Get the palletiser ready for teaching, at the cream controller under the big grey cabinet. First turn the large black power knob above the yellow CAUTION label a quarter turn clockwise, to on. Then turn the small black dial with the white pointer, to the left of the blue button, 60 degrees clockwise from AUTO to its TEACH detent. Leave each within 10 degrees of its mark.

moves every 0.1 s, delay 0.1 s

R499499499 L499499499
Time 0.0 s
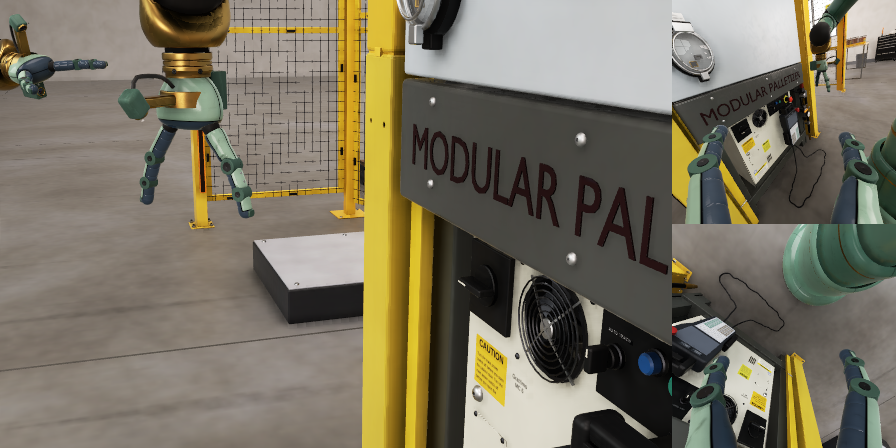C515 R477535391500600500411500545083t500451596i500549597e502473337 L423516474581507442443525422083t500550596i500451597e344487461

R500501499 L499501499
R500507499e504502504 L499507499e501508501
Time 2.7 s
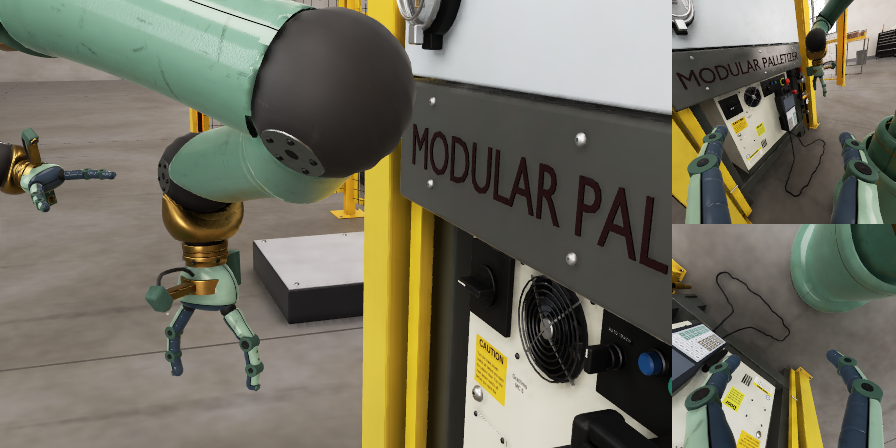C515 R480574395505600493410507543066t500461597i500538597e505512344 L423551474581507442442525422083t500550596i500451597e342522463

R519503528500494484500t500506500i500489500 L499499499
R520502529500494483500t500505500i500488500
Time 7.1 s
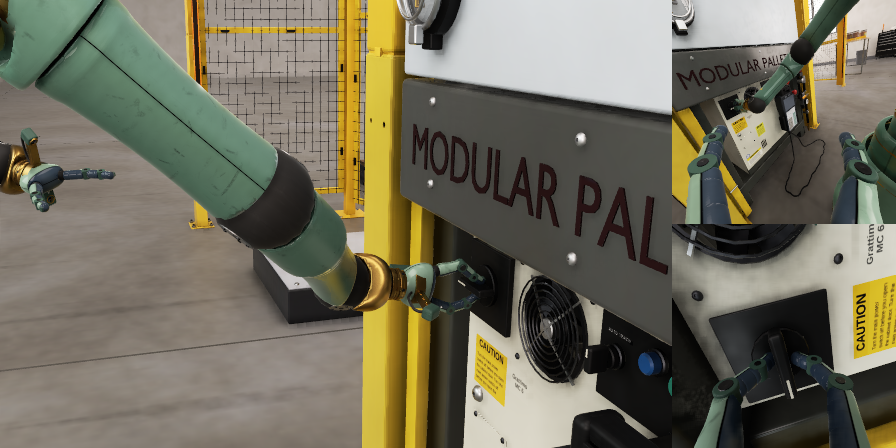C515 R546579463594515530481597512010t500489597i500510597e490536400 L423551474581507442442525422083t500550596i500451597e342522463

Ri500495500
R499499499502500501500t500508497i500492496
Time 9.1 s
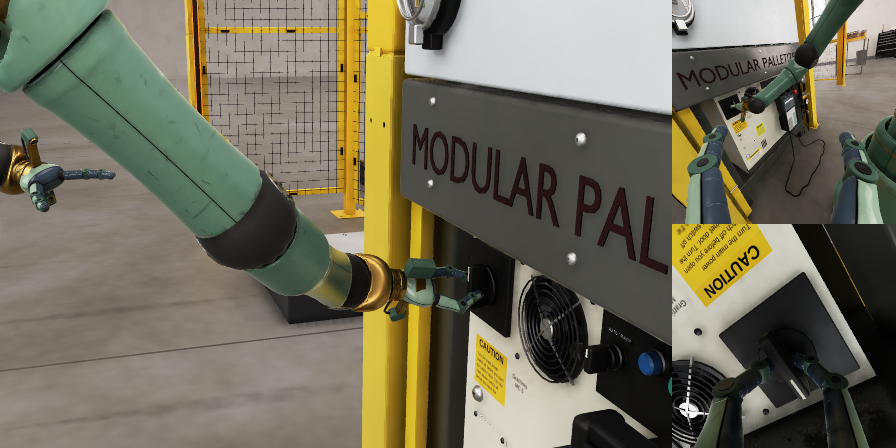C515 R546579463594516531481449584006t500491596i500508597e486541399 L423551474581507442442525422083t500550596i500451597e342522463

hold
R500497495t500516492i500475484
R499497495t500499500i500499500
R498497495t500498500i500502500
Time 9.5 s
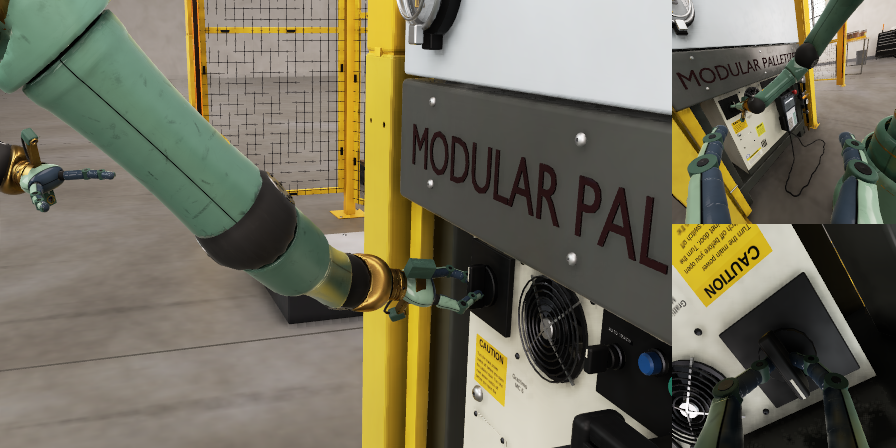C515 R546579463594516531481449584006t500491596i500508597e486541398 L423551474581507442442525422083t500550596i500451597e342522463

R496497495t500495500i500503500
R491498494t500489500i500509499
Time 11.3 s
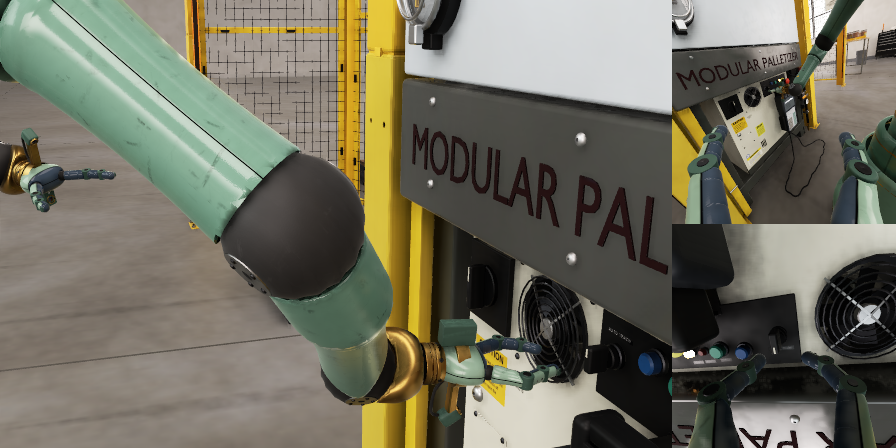C515 R554576406598505519481493598028t500480596i500519596e500530354 L423551474581507442442525422083t500550596i500451597e342523463

R507499497
R503499499
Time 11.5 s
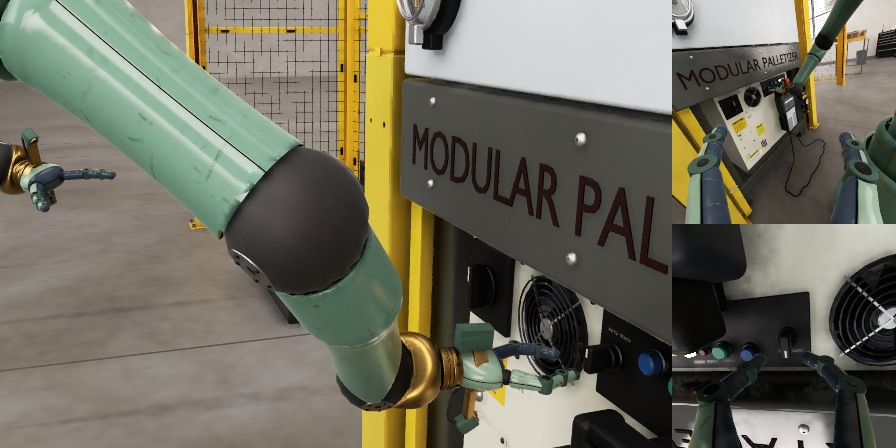C515 R556576404598504518482496598028t500480596i500519596e500529354 L423551474581507442442525422083t500550596i500451597e342523463

hold
hold
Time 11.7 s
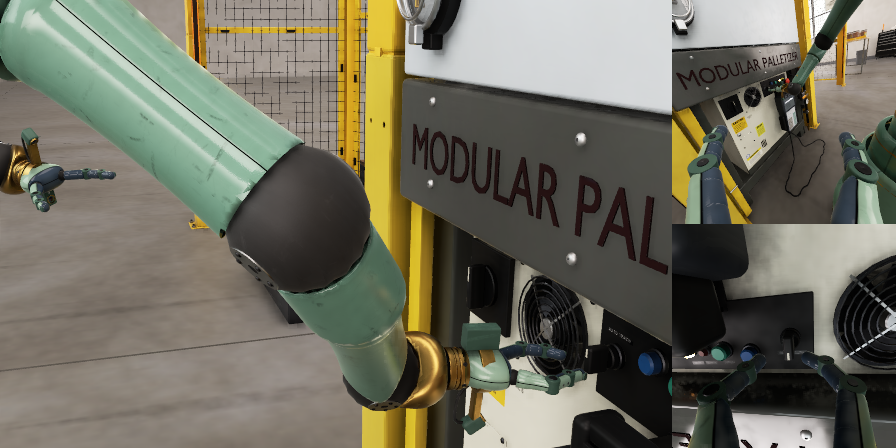C515 R557576403598504518482497598028t500480596i500519596e500529354 L423551474581507442442525422083t500550596i500451597e342523463

hold
hold
R499499500
hold
R499499500
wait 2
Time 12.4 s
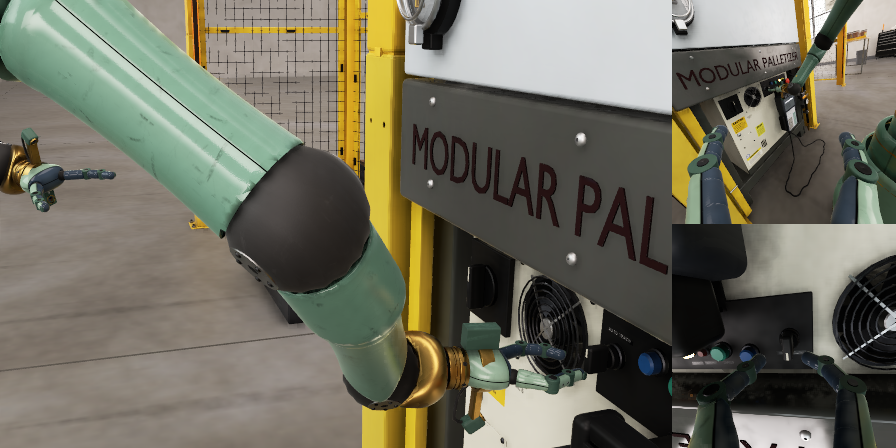C515 R557576404598504518482496598028t500480596i500519596e500529354 L423551474581507442442525422083t500550596i500451597e342523463

R506499501t500504500i500495500
R512499503
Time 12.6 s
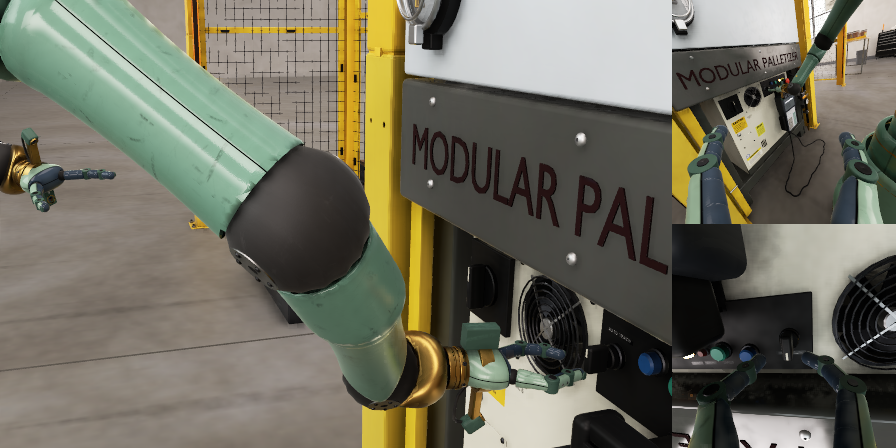C515 R558576404598505518482497598027t500481596i500518597e500529354 L423551474581507442442525422083t500550596i500451597e342523463

R513499503t500504500
R511500502t500504500i500496500
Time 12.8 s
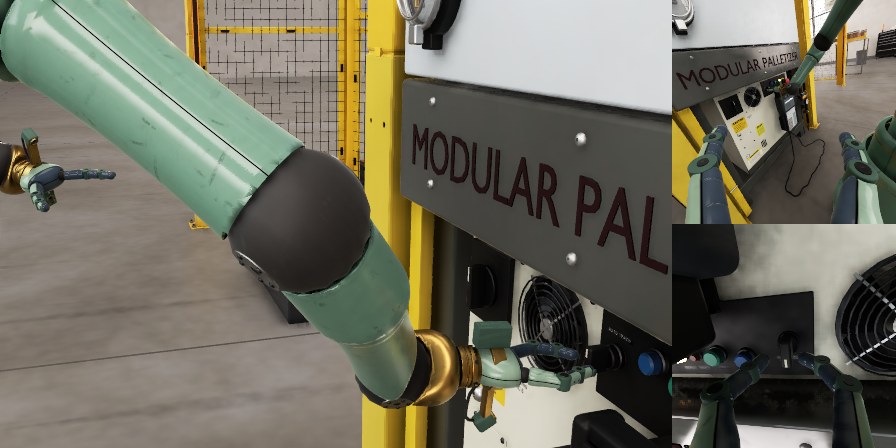C515 R561576405598504518482497598021t500484596i500515597e500530355 L423551474581507442442525422083t500550596i500451597e342523463

R508499501t500504500i500496500
R505499500t500504500i500496500
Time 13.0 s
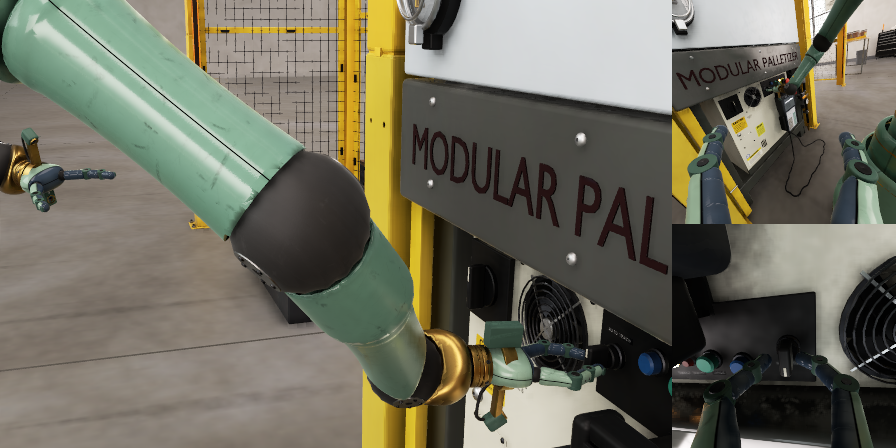C515 R563576405598504518482496598017t500486596i500514597e500530356 L423551474581507442442525422083t500550596i500451597e342523463

Rt500504500i500496500
Rt500504500i500496500
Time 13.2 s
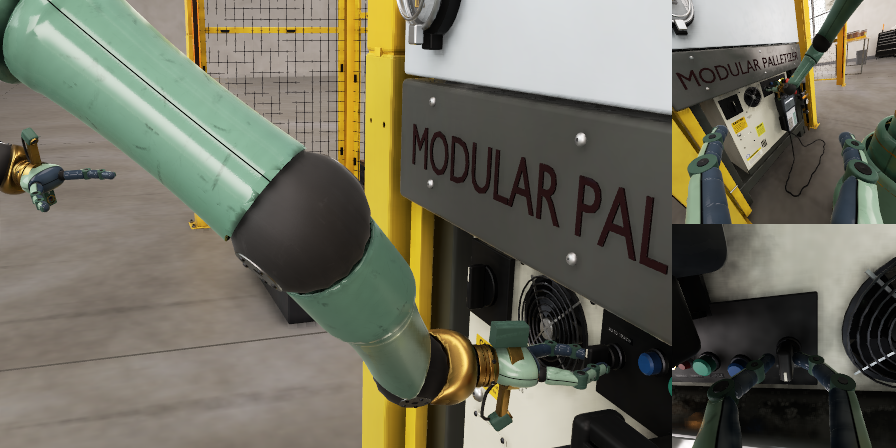C515 R564576405598505518482496598013t500488596i500511597e500530357 L423551474581507442442525422083t500550596i500451597e342523463

Rt500504500i500501500
Rt500504500i500501500
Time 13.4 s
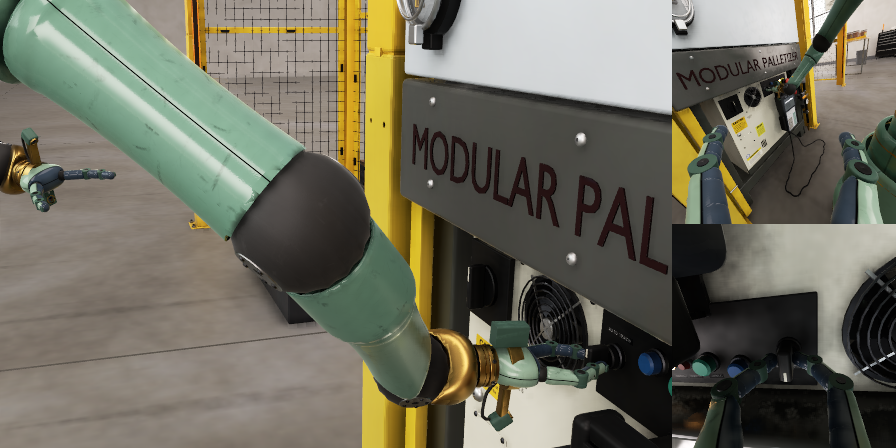C515 R564576405598505518482496598010t500490596i500511597e500531357 L423551474581507442442525422083t500550596i500451597e342523463

Rt500504501
R499499499501500500500t500505498i500490497
R499499499510500501500t500516490i500473484
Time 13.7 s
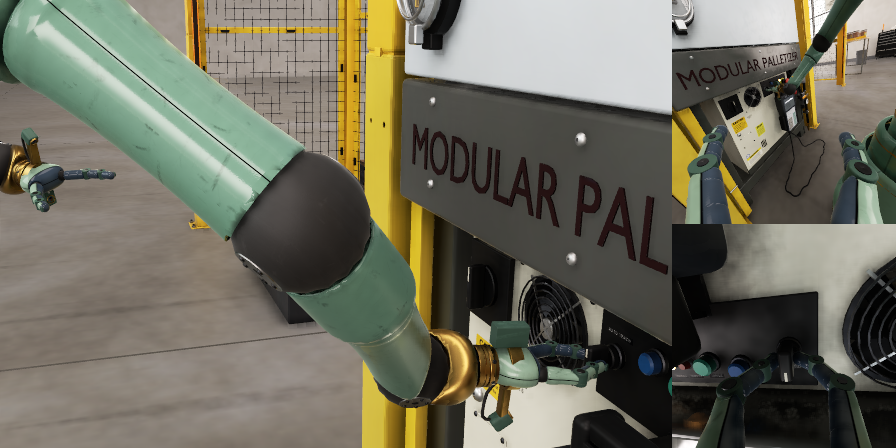C515 R564576405598505518482496598009t500493597i500512597e500531357 L423551474581507442442525422083t500550596i500451597e342523463

R500499500521501503500t500525479i500463468
R500499500532501505500t500527476i500463463
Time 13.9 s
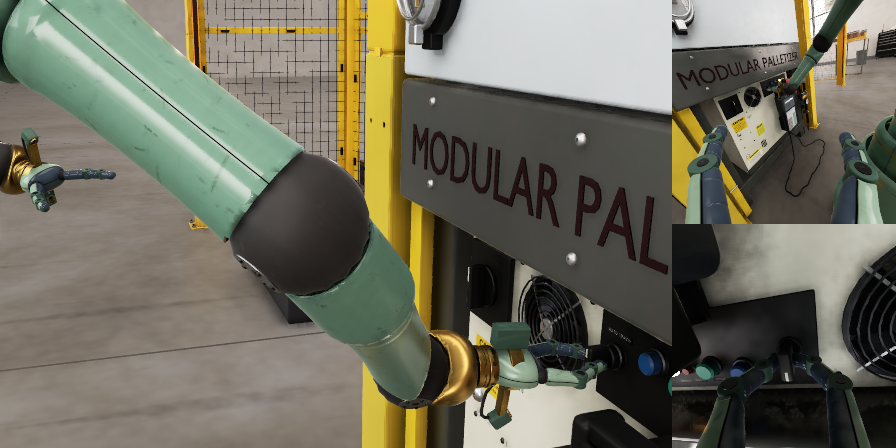C515 R564576405598504518482486597005t500494596i500510596e500531357 L423551474581507442442525422083t500550596i500451597e342523463

R499499499540501507500t500527477
R499499499544502507500
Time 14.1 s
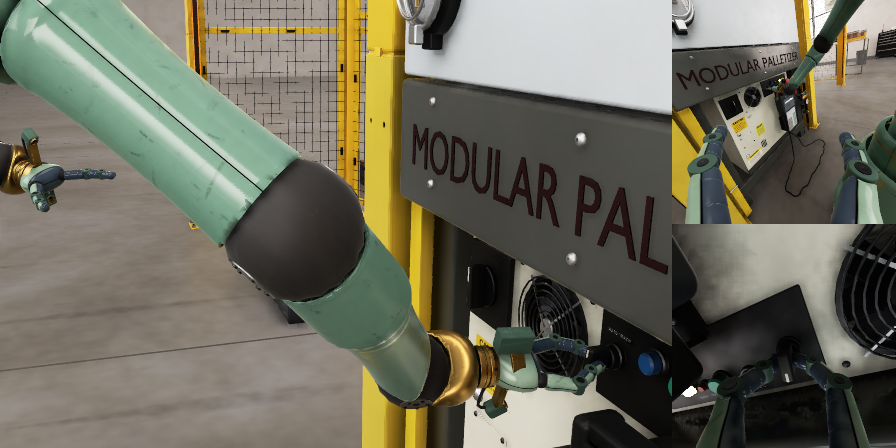C515 R564576406598504519485453587004t500494595i500509596e499532356 L423551474581507442442525422083t500550596i500451597e342523463

R499498499544502507500t500526478i500463464
R499498498539502507500
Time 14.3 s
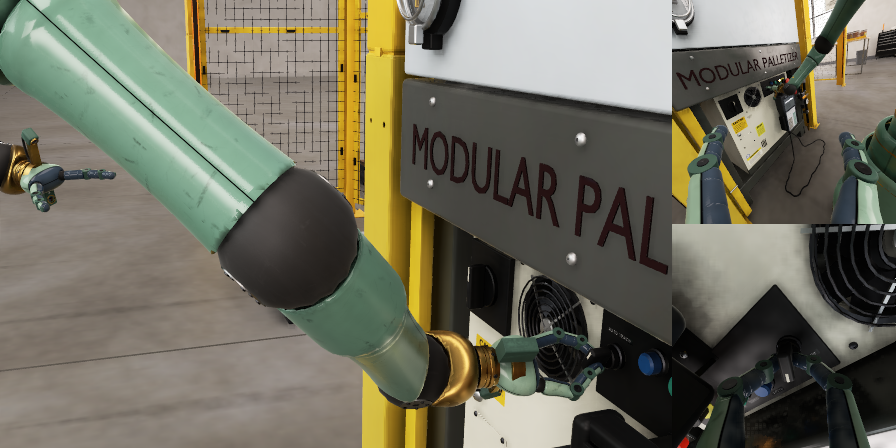C515 R564576406598504519489432572004t500495595i500509596e498533356 L423551474581507442442525422083t500550596i500451597e342523463

R499498498533502506500
R499498498524502504500
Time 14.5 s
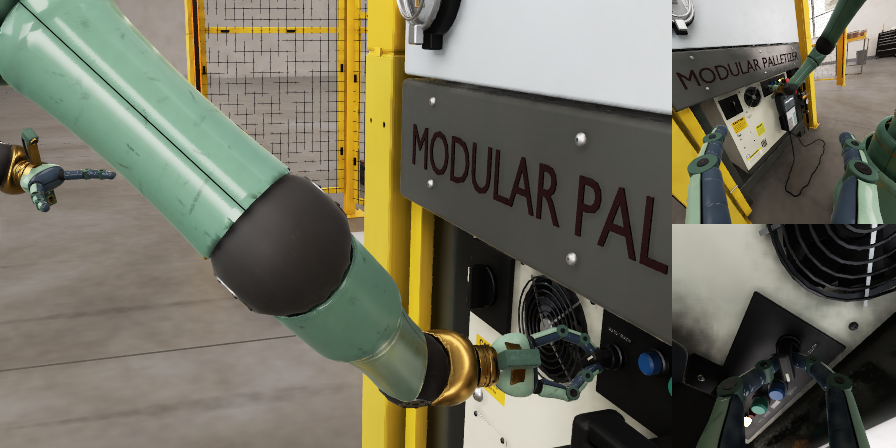C515 R564576406598505519494414551004t500494595i500509596e497534356 L423551474581507442442525422083t500550596i500451597e342523463

R499498498515501502500
hold
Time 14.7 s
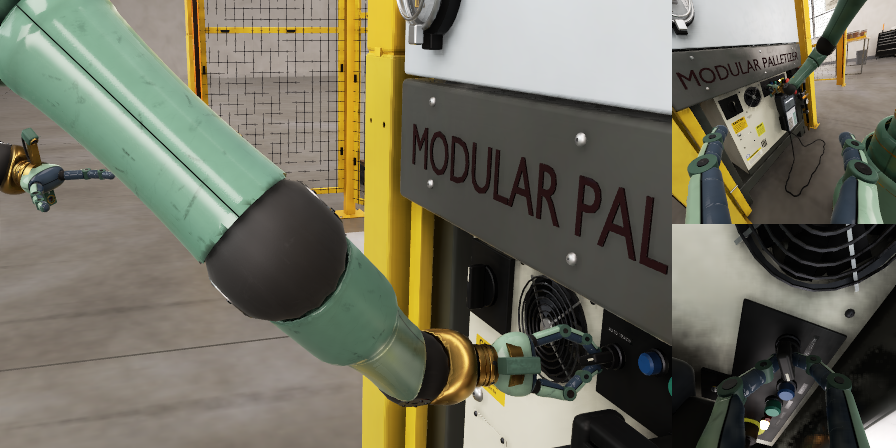C515 R564576406598504519497406535004t500494595i500509596e496535355 L423551474581507442442525422083t500550596i500451597e342522463

hold
hold
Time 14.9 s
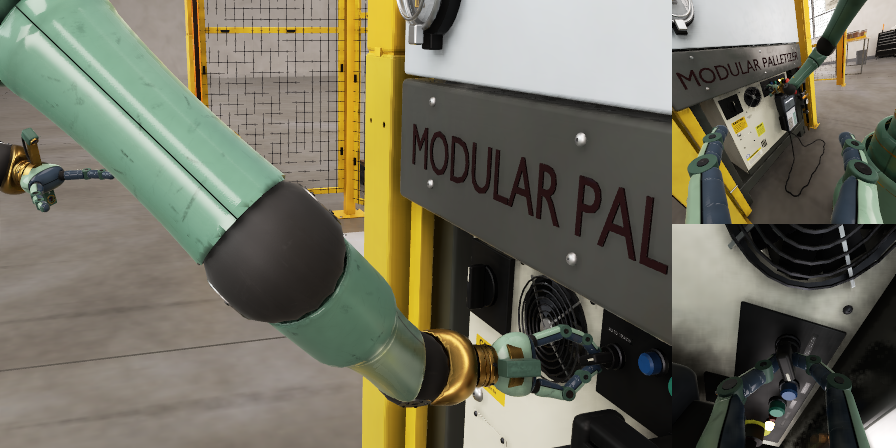C515 R564576406598504519498406534004t500494595i500509596e496535355 L423551474581507442442525422083t500550596i500451597e342522463

R499499497t500515491i500476486
R498498497t500499500i500499500
R496498497t500498500i500502500
R494499496t500496500i500504500
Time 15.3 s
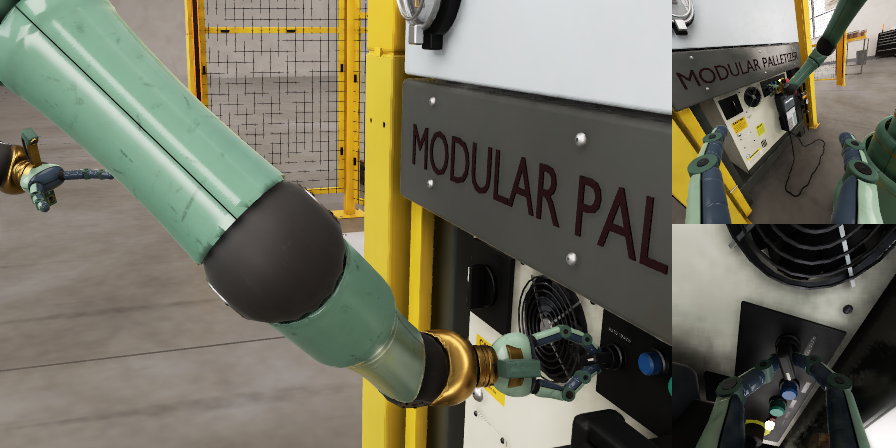C515 R564576406598504519497406534005t500493596i500510597e496535355 L423551474581507442442525422083t500550596i500451597e342522463

R489499495500500500500t500489500i500510499e501496496
R482498494t500476501i500524499
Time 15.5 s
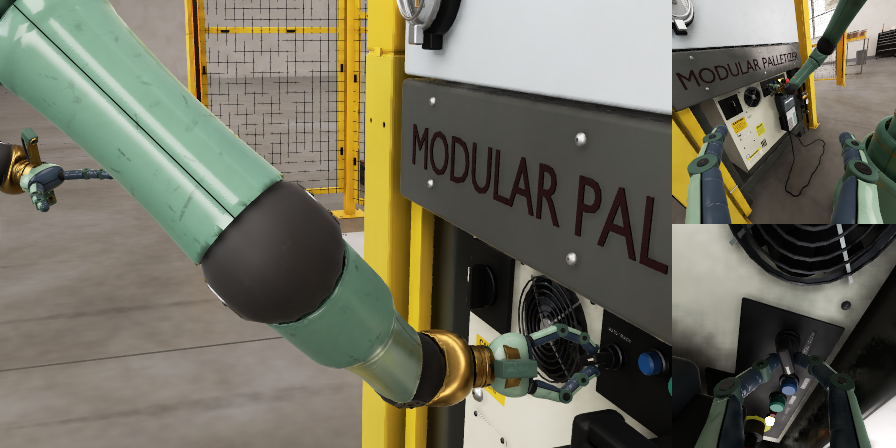C515 R562576405598504518498406534011t500491596i500513597e496534353 L423551474581507442442525422083t500550596i500451597e342522463

R473496492i500521500
R464494489t500485500i500514500
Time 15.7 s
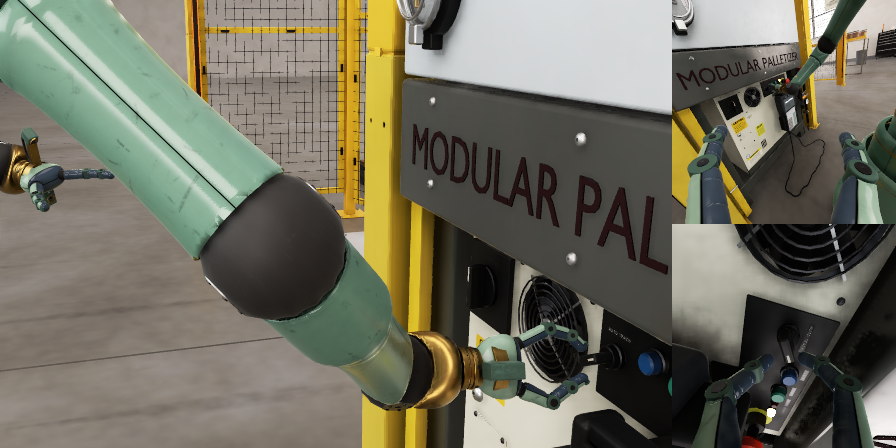C515 R558576403598504519498406534036t500477597i500524597e496532350 L423551474581507442442525422083t500550596i500451597e342522463

R457490486
R454487485
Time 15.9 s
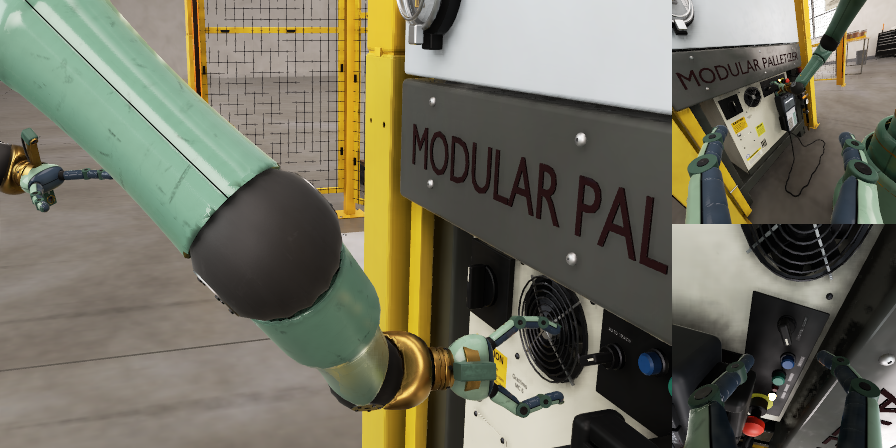C515 R552575401598504519498406534052t500469597i500532597e496531348 L423551474581507442442525422083t500550596i500451597e342522463

R458485487
R465485489
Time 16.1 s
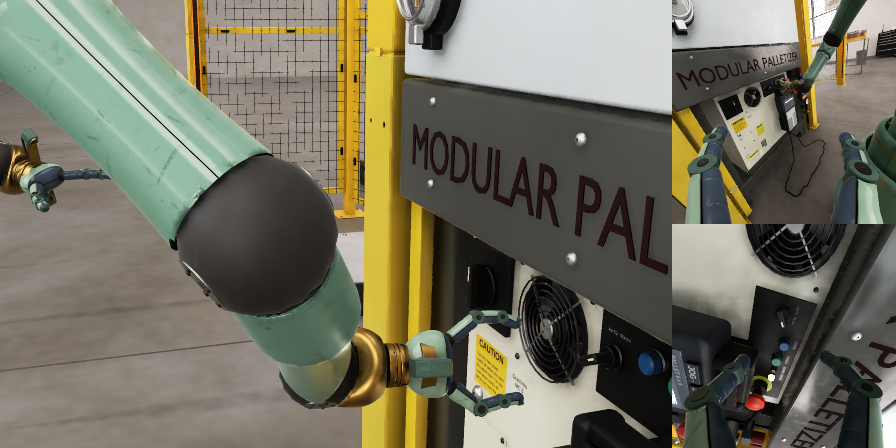C515 R542572398598504519498406534055t500467596i500533597e495528343 L423551474581507442442525422083t500550596i500451597e342522463

R476488492
R485492495
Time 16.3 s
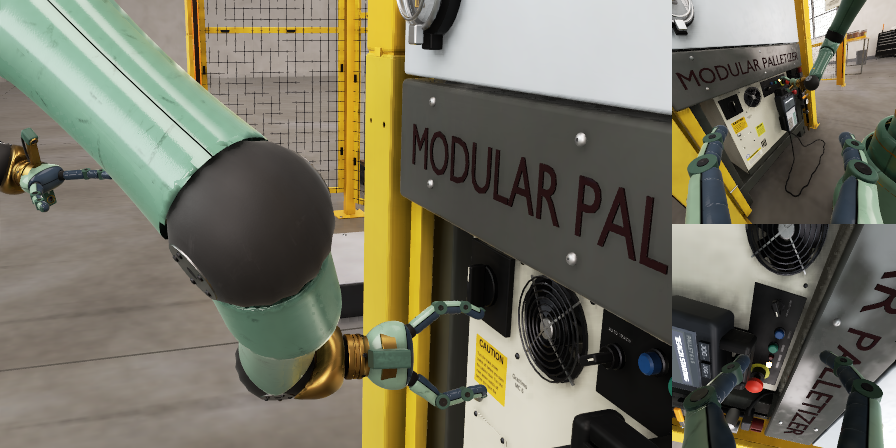C515 R534569395598504519498406534055t500467596i500533597e495526340 L423551474581507442442525422083t500550596i500451597e342522463

R492496497
hold
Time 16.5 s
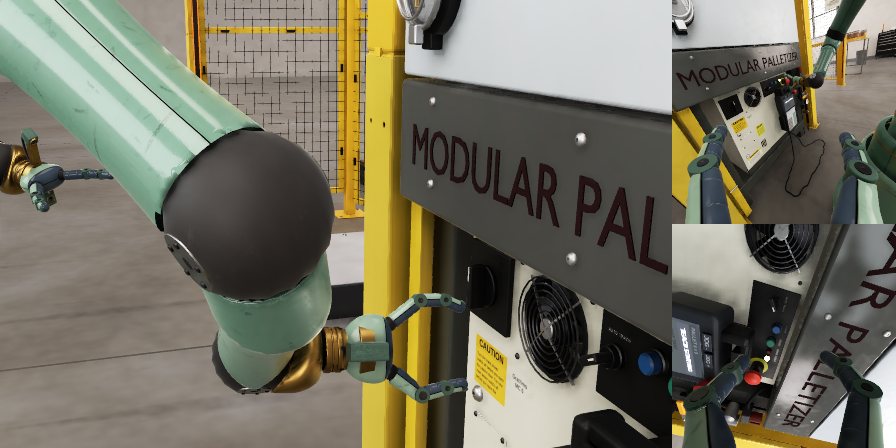C515 R530567394598504519498406534055t500467596i500533597e495525338 L423551474581507442442525422083t500550596i500451597e342522463

hold
hold
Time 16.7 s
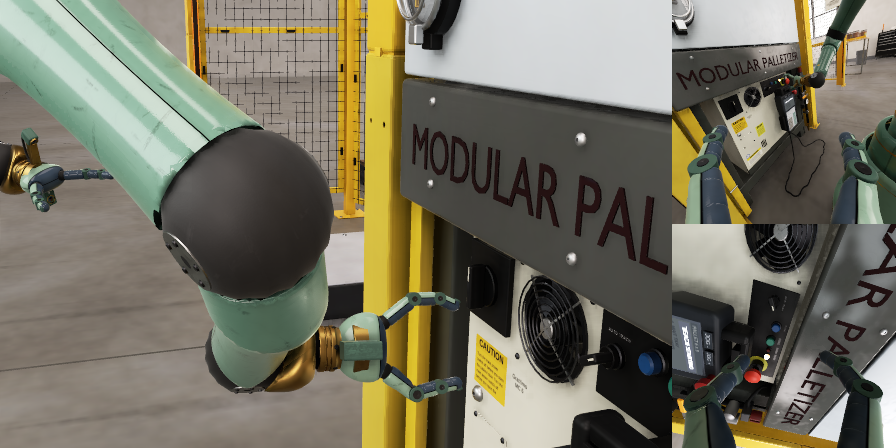C515 R530567394598504519498406534055t500467596i500533597e495525338 L423551474581507442442525422083t500550596i500451597e342522463

hold
hold
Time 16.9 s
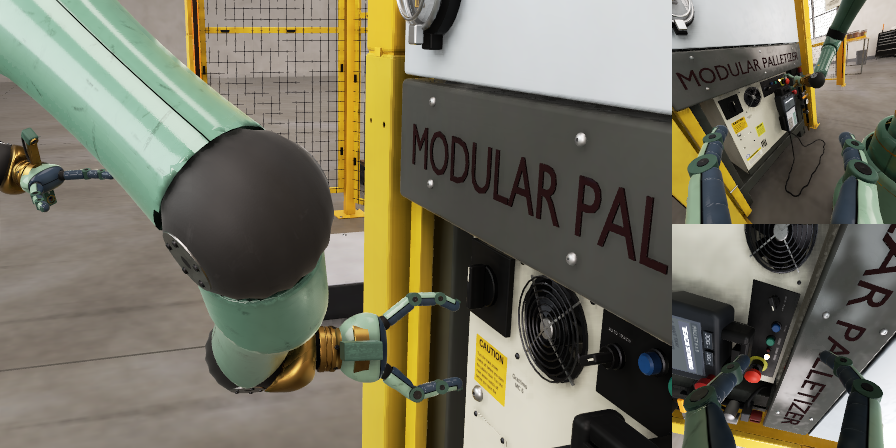C515 R530567394598504519498406534055t500467596i500533597e495525338 L423551474581507442442525422083t500550596i500451597e342522463

hold
hold
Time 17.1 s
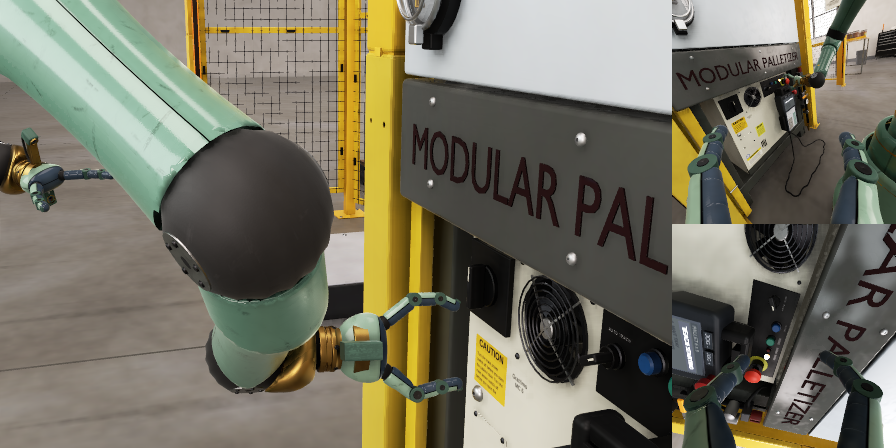C515 R530567394598504519498406534055t500467596i500533597e495525338 L423551474581507442442525422083t500550596i500451597e342522463

hold
hold
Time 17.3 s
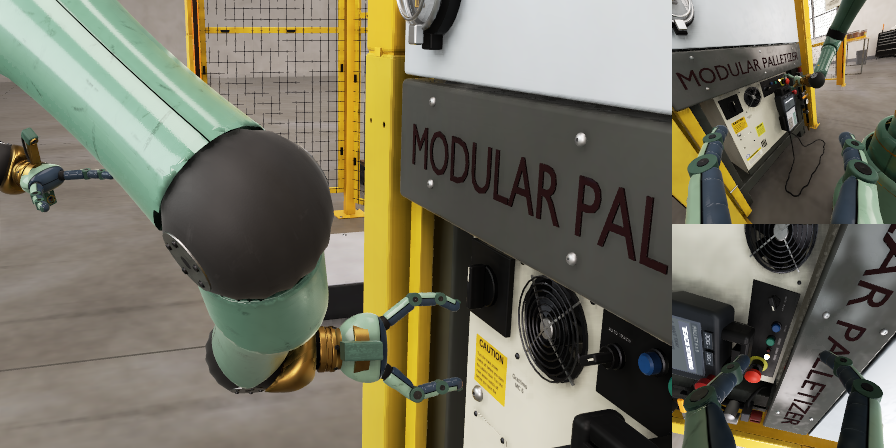C515 R530567394598504519498406534055t500467596i500533597e495525338 L423551474581507442442525422083t500550596i500451597e342522463

done
